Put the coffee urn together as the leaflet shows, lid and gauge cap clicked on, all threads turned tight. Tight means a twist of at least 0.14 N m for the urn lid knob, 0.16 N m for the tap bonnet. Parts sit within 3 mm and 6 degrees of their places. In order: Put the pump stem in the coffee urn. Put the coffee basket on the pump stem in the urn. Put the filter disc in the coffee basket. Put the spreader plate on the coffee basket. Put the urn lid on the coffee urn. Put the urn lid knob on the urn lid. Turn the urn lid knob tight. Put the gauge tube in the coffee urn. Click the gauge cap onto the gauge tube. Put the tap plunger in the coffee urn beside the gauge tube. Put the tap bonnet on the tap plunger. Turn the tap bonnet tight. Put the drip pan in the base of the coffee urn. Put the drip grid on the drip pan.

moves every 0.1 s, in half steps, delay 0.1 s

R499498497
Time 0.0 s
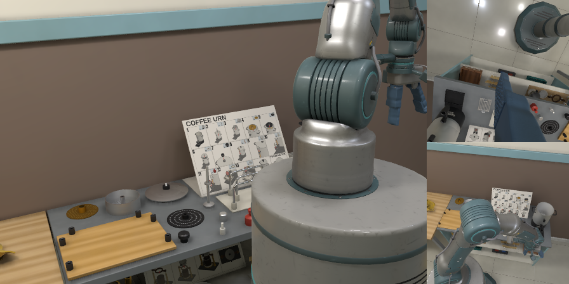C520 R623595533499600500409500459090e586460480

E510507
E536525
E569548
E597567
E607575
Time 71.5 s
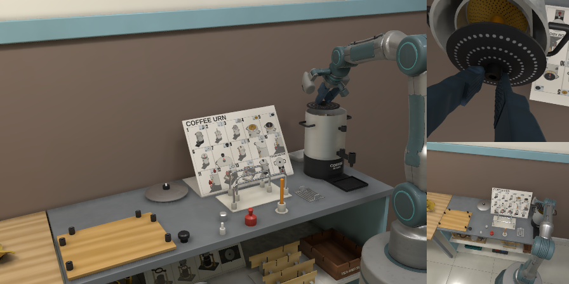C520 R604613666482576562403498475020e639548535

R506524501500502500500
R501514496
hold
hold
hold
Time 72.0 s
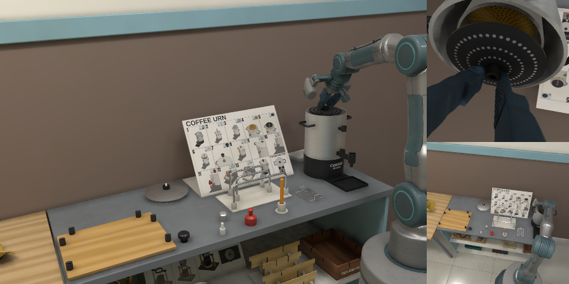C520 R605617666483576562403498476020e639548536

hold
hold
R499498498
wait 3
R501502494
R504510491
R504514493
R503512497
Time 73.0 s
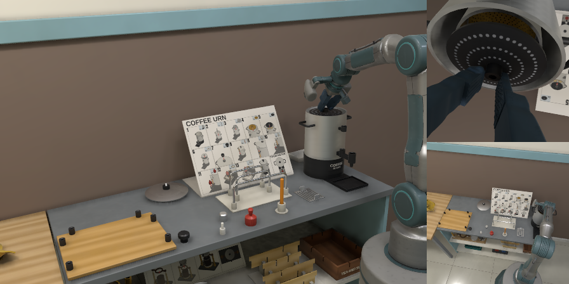C520 R605619665483576562403498475020e639548535

R500516498
R501516496
R500516498500500498500
R500512498
R499508498
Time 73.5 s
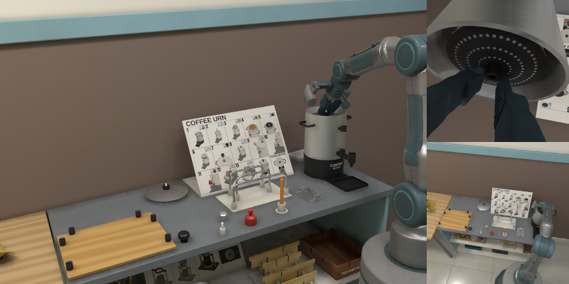C520 R605624665483577562403499476020e639548536

hold
hold
R500500498500500500515
hold
hold
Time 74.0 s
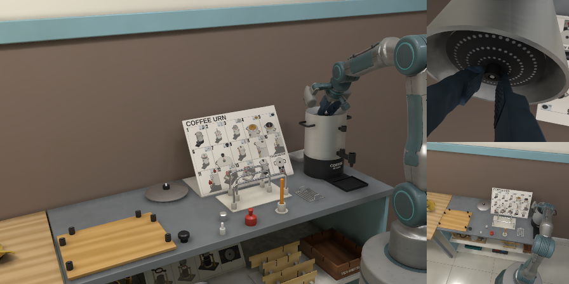C520 R605624665483576562403499476030e639548536

hold
R500496498
R499482498
R495466497
R488446491500498500500
R476436490498496500500
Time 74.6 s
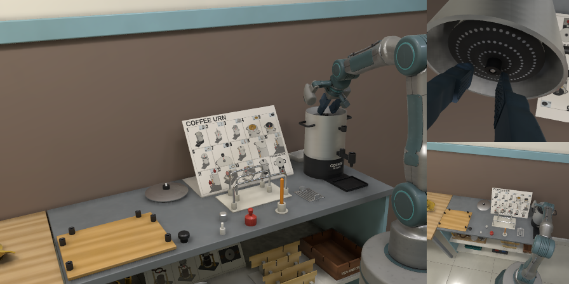C520 R605620665483576562403499475035e639548535

R449442481496490499500
R420458473497486497500
R403470469499484498500
R399480468500484500500
R398486466502484501500
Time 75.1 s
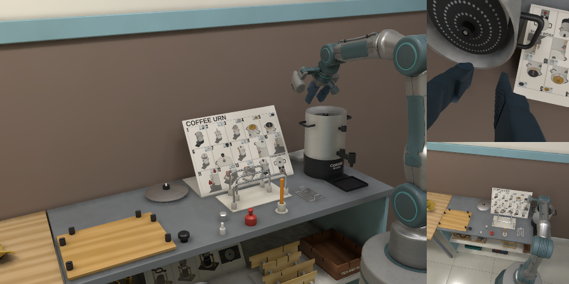C520 R589608660479578559406500466035e637548534

R395490466502484501500
R397492467502484501500
R397496466501484503500
R397496465503484504500
R398498466503484504500
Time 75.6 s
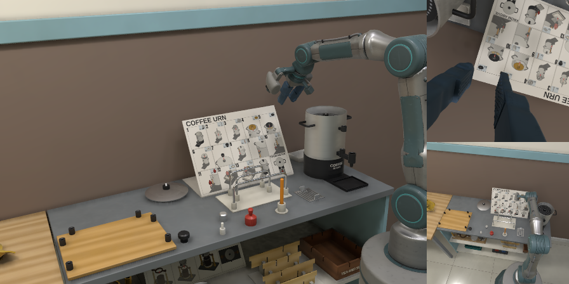C520 R558606650470577556412501452035e630549536

R397496467502486504500
R398498467502486504500
R398498466502484504500
R398496466502484504500
R398496467503484502500
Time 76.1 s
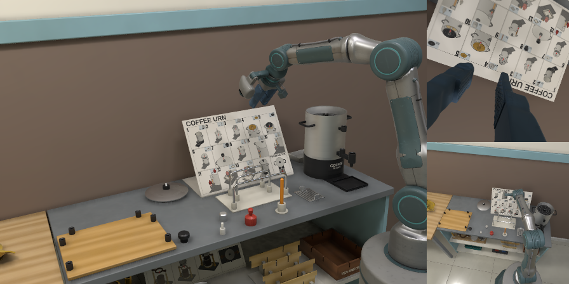C520 R532606642462576554418500442035e623551540

R398498466503484502500
R398498467500484503500
R399498467502486504500
R401500467502486504500
R401504465502484504500
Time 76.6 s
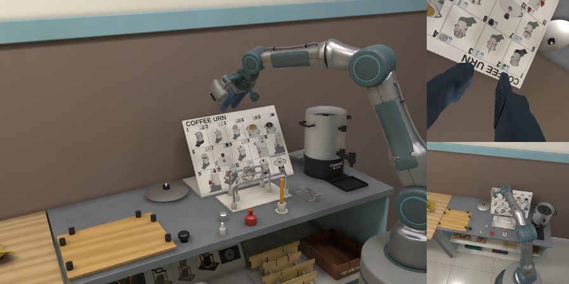C520 R501606633454574549428501431035e606557545

R404516467503484506500
R406528468504486504500
R411542470504488504500
R418554473502490506500
R430568478504492507500
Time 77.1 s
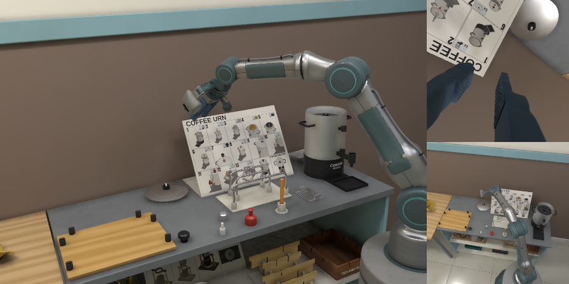C520 R477613625447572545436501423035e593564548

R441578481505494506500
R452588481504494505500
R462594486502496506500
R470596490503498508500
R473598490505498506500
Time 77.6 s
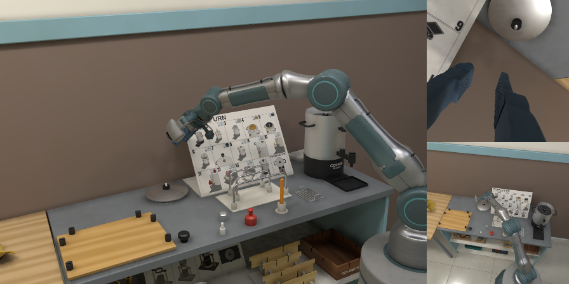C520 R460638620441568544440500420035e580575550

R474598489504498505500
R476596491504498505500
R479582491
R483566490502500503500
R490544493501500504500
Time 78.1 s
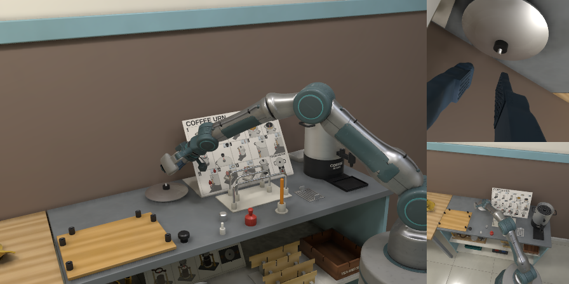C520 R452664618438564545441500419035e571584552

R494528495
hold
R502500499
hold
hold
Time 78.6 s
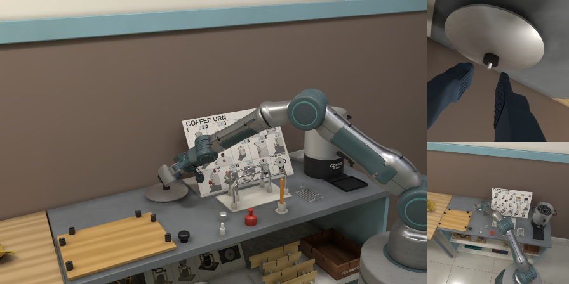C520 R451669617437563545441500419035e570587552

hold
hold
R506496498
R507496500
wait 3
R503496498501500502510
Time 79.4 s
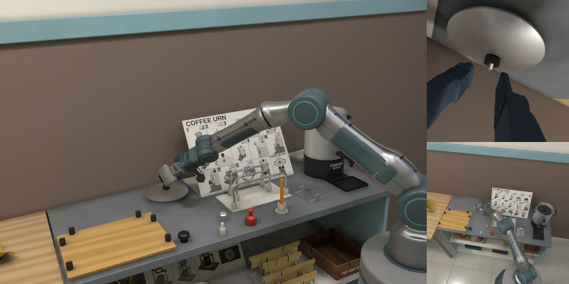C520 R451669617437563545441500419035e570586552

hold
hold
hold
R500502503
R491512509
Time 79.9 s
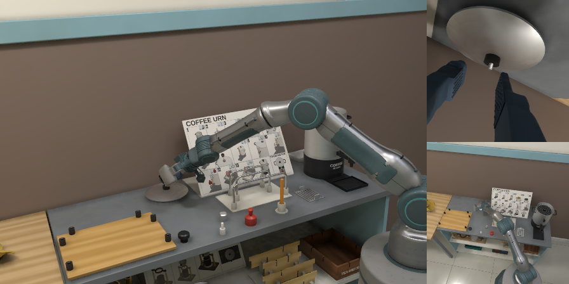C520 R451669617437563546441500419045e570587552

R482522513502500499500
R479528515
R479524515
R485516513
R491508509
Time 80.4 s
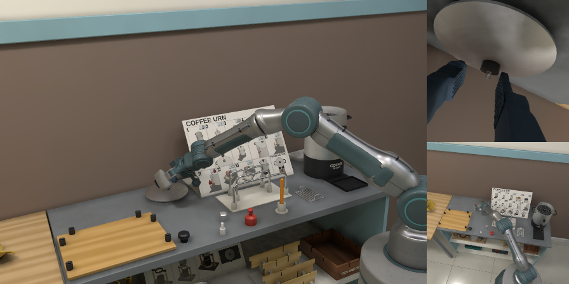C520 R446675621438563546441501419045e565594555

hold
R502498499
hold
hold
hold
R503496498500500500460
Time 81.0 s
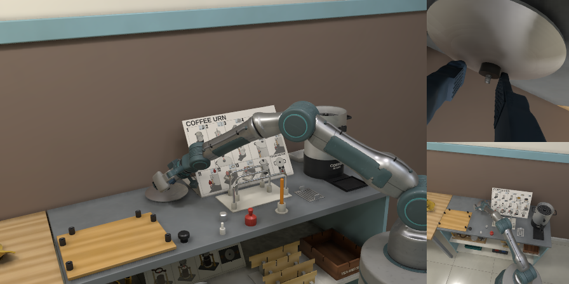C520 R444677622437563546441500419045e564597556

R502496499500500500460
R503496500501500502460
R503496500501500502460
R503496498500500500473
hold
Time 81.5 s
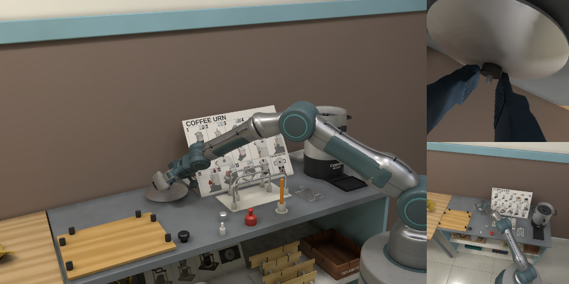C520 R444677622437563546441500419026e564597556

R503496498
hold
hold
R503478498
R503458498
R507430495
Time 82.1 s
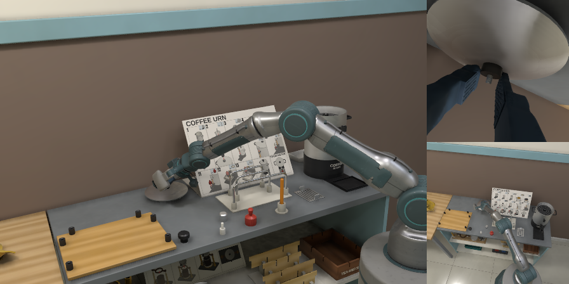C520 R444675622437563546441500419026e564596556

R508410494500498500500
R509394491
R510390490500498500500
R512390489500498500500
R512388489500498500500
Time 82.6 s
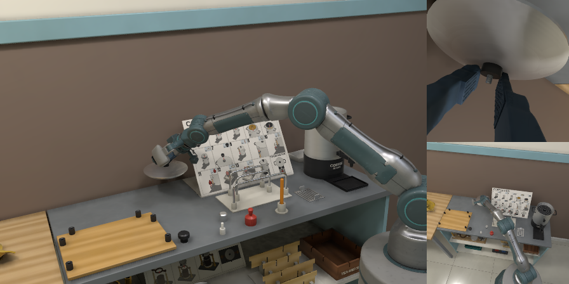C520 R446647620436563545443500418026e572584552

R512390489500498500500
R515390490
R523390491500498500500
R532392493
R548400496
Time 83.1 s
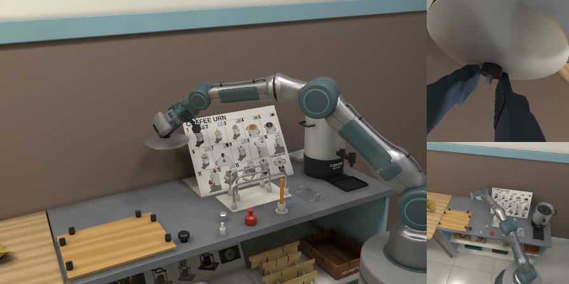C520 R451618618436563543444500417026e579576549

R562412499501502502500
R574430503501504502500
R579452507500506500500
R569474505
R554488503499504498500
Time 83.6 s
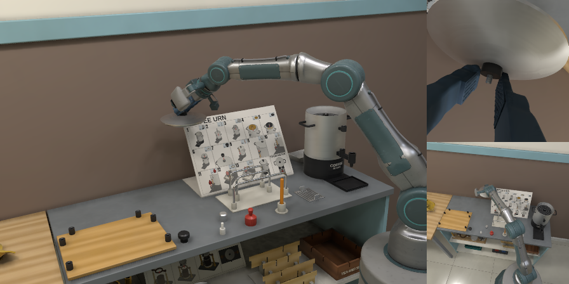C520 R467603619436562545442500419026e591565546

R545496505
R546496506502504499500
R570494511500506500500
R593494515500510500500
R605494523500512500500
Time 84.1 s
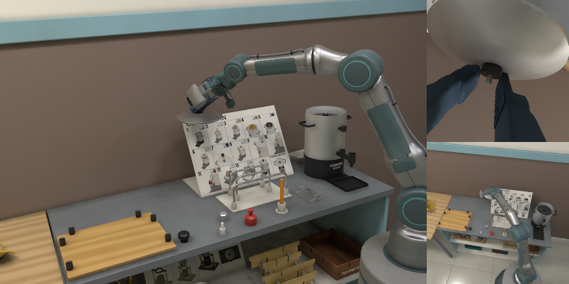C520 R485602622439562549438500422026e606556541

R607496525499512498500
R607498528499514498500
R607498531502516499500
R608496534501516499500
R607496535499516499500
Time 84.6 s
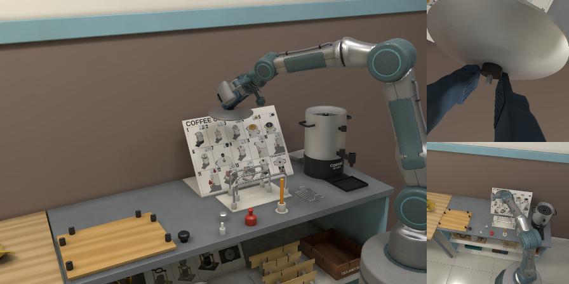C520 R511602629445562555429500429026e620551536

R607496536499518499500
R605496539500518500500
R605496539500518500500
R607496539500518500500
R606496538500518500500
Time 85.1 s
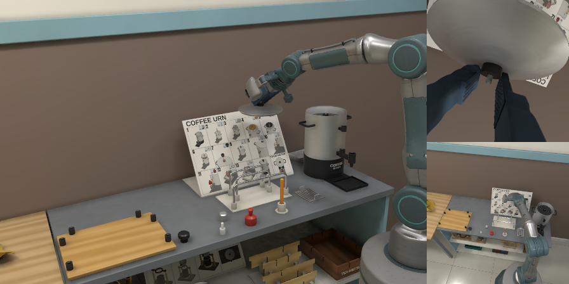C520 R542602641454562563418499442026e634547529

R607496539501518498500
R606496539499520497500
R605496539498520499500
R606496540500518500500
R607496540500518500500
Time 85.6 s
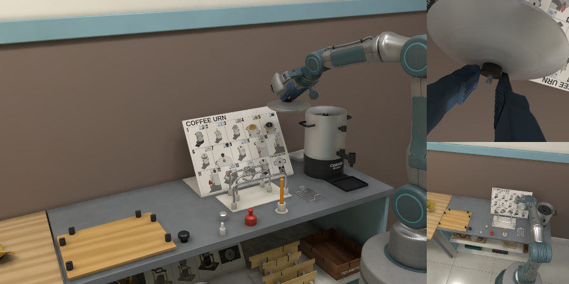C520 R570602651465563570410498456026e640547525

R606496538501518498500
R606498538501518498500
R603496538500518500500
R598498535500518500500
R579506529501514498500
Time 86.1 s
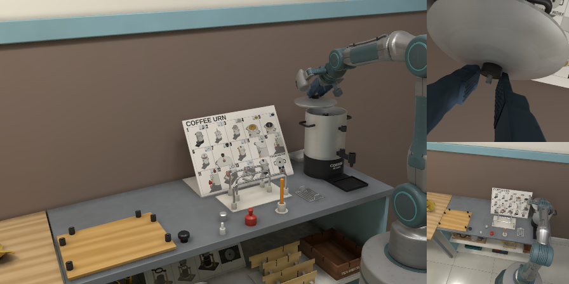C520 R595602661475563574405498470026e641547524

R555516519501510498500
R529522509
R510520502
R500512498502502500500
hold
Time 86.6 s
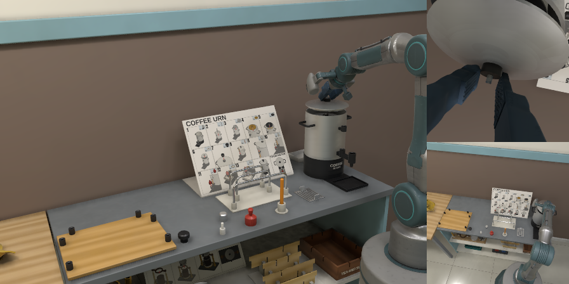C520 R605607665480563575403499475026e641547526

R500496498500500500500
hold
hold
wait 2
R497496495
hold
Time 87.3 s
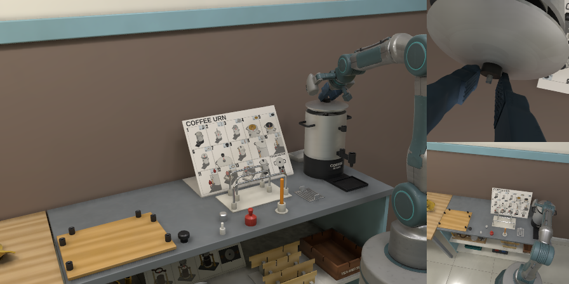C520 R605607665480563575403499476026e641547526

hold
R500498498
hold
hold
R500504498500500498500
R500512498501500496500
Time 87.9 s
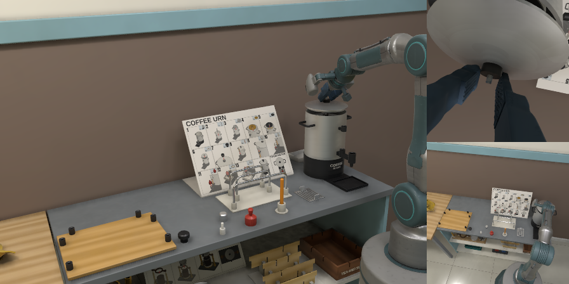C520 R605608665481563575403499476026e641547526

R500516498
R500516498
R500518498
R500520498
R499520496
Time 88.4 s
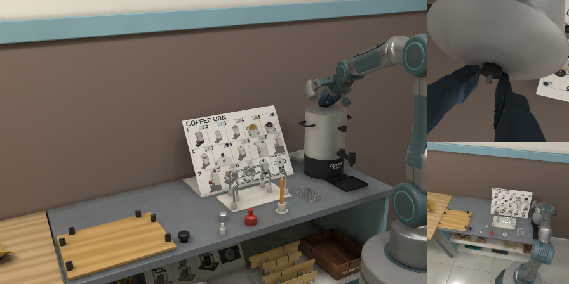C520 R605612665481562576403500476026e641547527

R501526496
R501528496
R499526498
R499518498
R499508498
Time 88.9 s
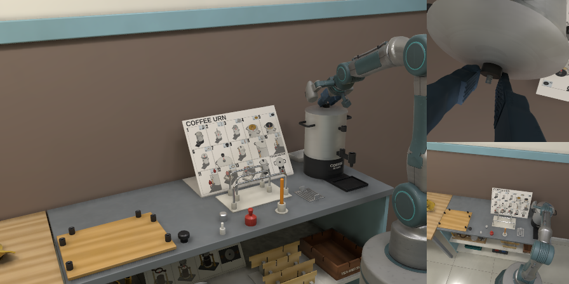C520 R605613665481561577403501476026e641547528

R499498498
R499490498
R499488496
hold
hold
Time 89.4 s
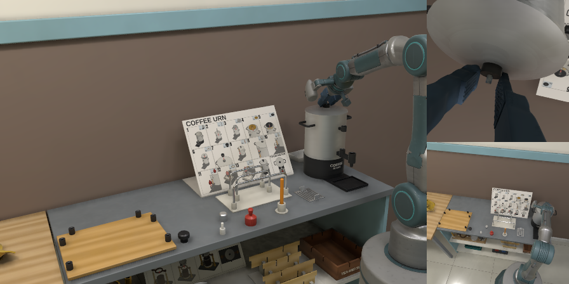C520 R605613665481563575403500476026e641547528

R499488498502500500519
hold
hold
hold
hold
hold
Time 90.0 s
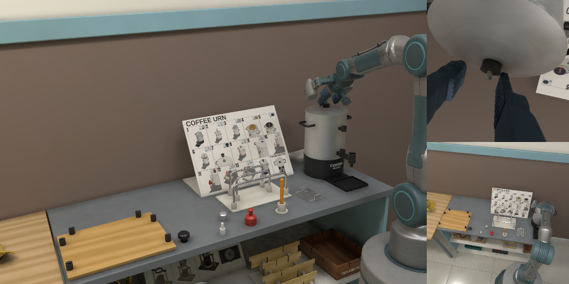C520 R605612665481563576403500476045e641547527

R500494498
R499486496
R494472492498498500500
R485460484498494500500
R469466467494486499500
R448482447491478495500
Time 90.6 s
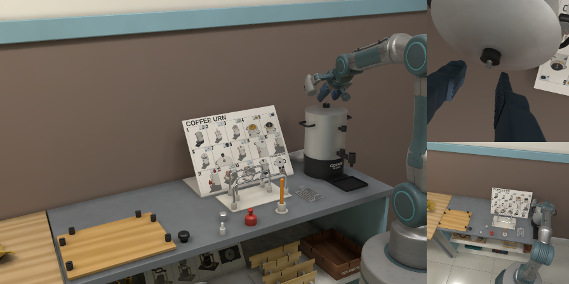C520 R602606663479564574404500473045e642547524

R431496431487472494500
R424500423487468495500
R423502421485466494500
R422504419486466493500
R422506420486466492500
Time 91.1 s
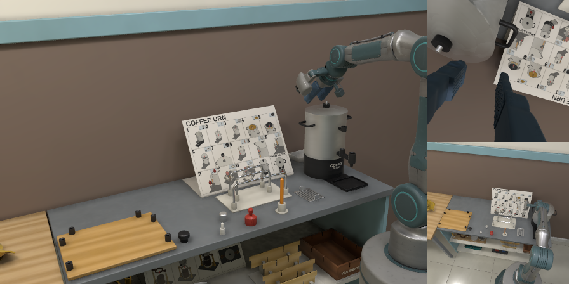C520 R585605646466572561413501451045e643546520

R422510419487466491500
R425516420487466490500
R426522420487466491500
R426528422487466490500
R427532423491466490500
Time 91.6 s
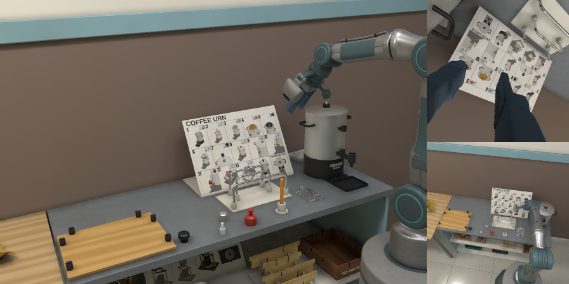C520 R565609625458581540432501426045e643546519

R429536424491468489500
R431540424490468490500
R433544426491468489500
R433546427493468488500
R433546428494468487500
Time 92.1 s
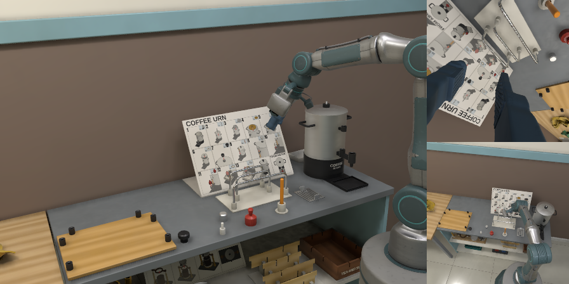C520 R546619605458588521457501410045e638547524

R435548429495468487500
R436548429494470489500
R435546428495470489500
R436546430497468488500
R436548431498468488500
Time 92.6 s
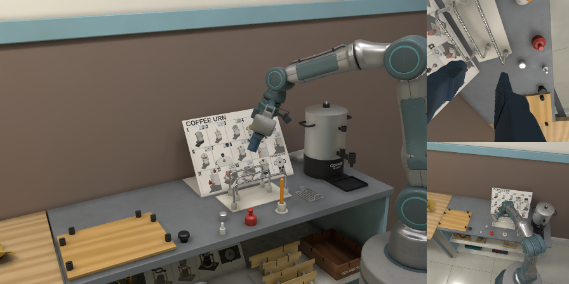C520 R526633584466594505487501401045e623549531

R437548430499470488500
R436544430500470488500
R437544431500470488500
R439546433501470488500
R439546431502470488500
